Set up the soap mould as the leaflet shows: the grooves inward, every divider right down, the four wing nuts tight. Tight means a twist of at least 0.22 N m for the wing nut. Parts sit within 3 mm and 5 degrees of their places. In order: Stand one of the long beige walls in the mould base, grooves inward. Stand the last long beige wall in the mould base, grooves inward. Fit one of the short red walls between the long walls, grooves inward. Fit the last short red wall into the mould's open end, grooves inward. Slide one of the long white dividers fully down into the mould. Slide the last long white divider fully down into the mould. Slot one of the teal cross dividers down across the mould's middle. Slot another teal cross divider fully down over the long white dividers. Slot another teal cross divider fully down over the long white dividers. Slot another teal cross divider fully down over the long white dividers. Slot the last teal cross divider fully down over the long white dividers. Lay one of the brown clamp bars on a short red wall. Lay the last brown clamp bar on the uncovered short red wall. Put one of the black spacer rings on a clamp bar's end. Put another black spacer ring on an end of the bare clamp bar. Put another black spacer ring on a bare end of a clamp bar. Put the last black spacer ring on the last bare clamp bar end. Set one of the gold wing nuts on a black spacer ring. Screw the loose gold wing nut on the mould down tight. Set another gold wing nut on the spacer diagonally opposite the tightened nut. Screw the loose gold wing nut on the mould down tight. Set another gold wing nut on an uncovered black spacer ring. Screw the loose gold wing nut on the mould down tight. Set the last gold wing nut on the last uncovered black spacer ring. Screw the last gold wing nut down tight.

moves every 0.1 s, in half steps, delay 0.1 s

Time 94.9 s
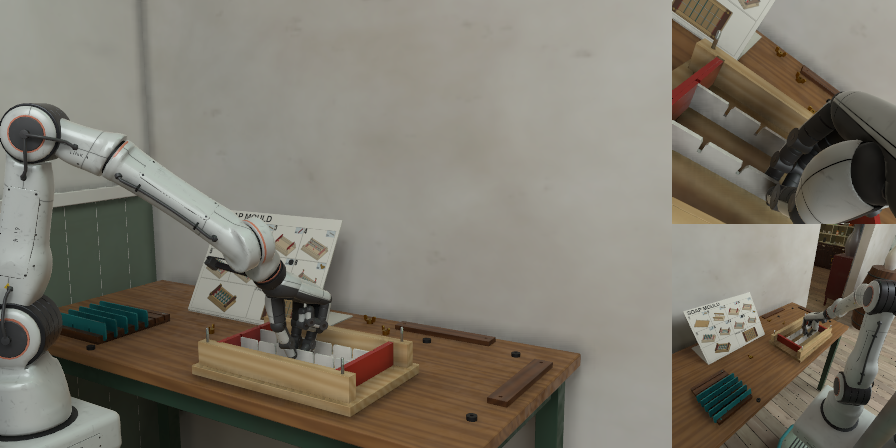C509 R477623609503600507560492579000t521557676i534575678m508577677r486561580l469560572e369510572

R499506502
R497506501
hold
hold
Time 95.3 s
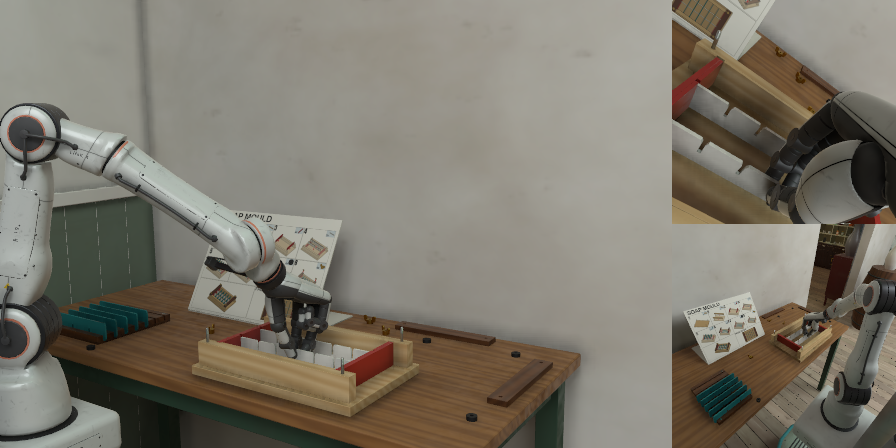C509 R477623610504600507560492579000t521557676i534575678m508576677r486561580l469560572e369510572

R500500500
hold
hold
hold
R500498500
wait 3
Rt506529488m500487494
Rt503514495i498492497m500494497
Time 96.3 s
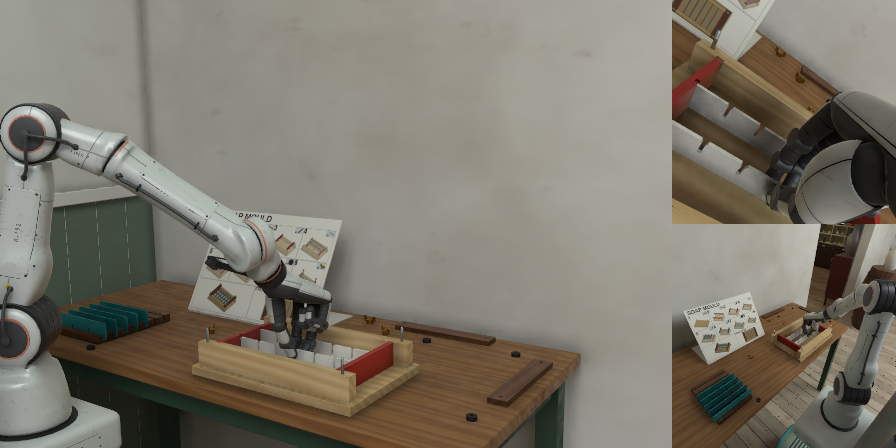C509 R477623610503600507560492579000t521557676i534575678m509577678r486561580l469560572e369510572

Rt500499500i500501500m499500500
Rm499501500r501500500l499500500
Rt500499500i500502500m500502500
R498500499t500499500i500502500m500502500
Rt500497500i500503500m500503500r499500500l501500500
Rt500494500i500506500m500505500r499497504l502498505
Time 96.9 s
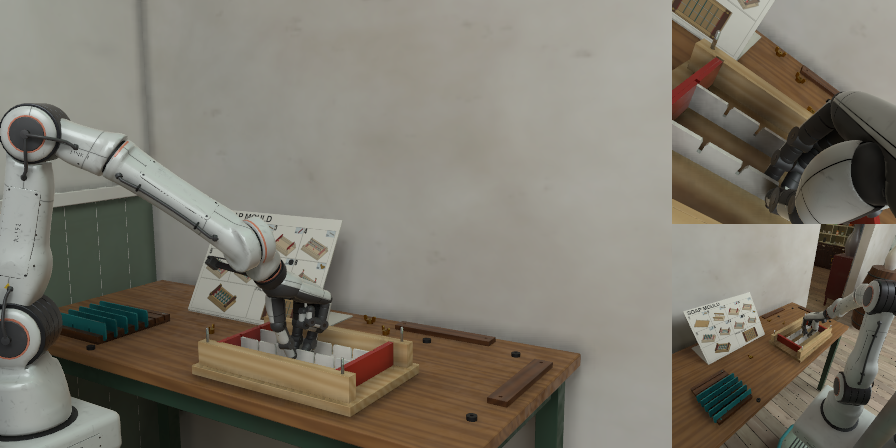C509 R477623609503600507560492579003t521554676i534578678m508579678r487561580l468560572e369510572

Rt500495500m501504500r499497509l501498504
Rr500497509l501499506
Rr500499503l500499503
R497488501r500500503l502497505
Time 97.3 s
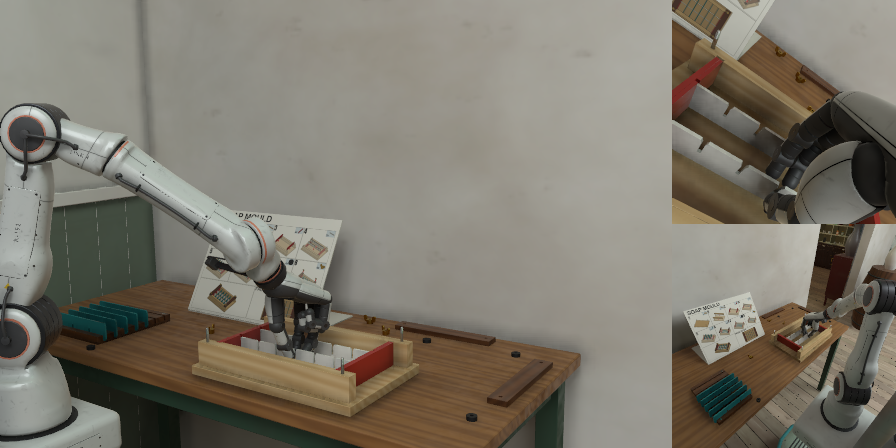C509 R477623609503600507560492579013t521549676i534584678m509584678r486557588l469558577e369510572

R497468501i500499500r500500505l501498506
R490444508t501502500m500499500
R478426519t501506499i499497499m500497499r500501500l500501500
R459434538t500501500i500499500m500499500r500500501l500500501
